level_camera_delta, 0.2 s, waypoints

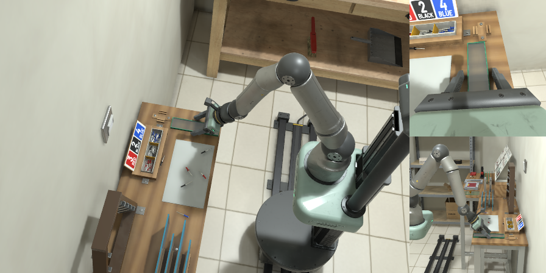R 62 1642 1041, -68 72 11, 16 0 99, 65. Camera 1659, 5 86 52, 100 -6 0

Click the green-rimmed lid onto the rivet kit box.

R494475496500500500473
